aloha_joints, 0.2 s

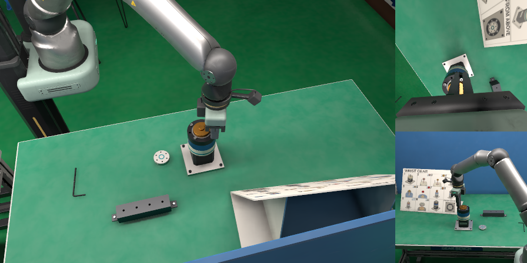R joints 51 43 4 78 -3 59 -30, 443 -463 147, 0 0 -100, -29 -96 0, 7. Torso joints 522. Camera 291 -962 827, 13 60 -79, 97 -23 -2
[0.899, 0.753, 0.073, 1.362, -0.058, 1.033, -0.525, 0.06, 0.522]

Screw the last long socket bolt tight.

[0.839, 0.753, -0.033, 1.360, 0.029, 1.032, -0.116, 0.00, 0.522]
